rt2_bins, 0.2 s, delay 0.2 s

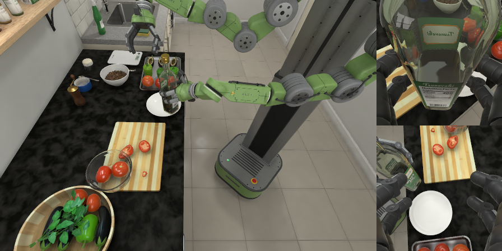R 538 -524 362, 48 44 -76, 64 -76 -4, 78, tips 18 -47 146, 18 47 146, -18 47 146, -18 -47 146. L 528 -384 218, 13 -85 -50, -99 -15 0, 54, tips 18 35 146, 18 -35 146, -18 -35 146, -18 36 146. Camera 940 115 791, -46 -41 -79, -70 71 4

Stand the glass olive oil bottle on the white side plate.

0 125 114 133 122 134 115 97 128 128 128 128 128 128 128 128 128 128 128 128 117 104 117 126 128 145 175 128 128 128 128 128 128 128 128 128 128 128 128
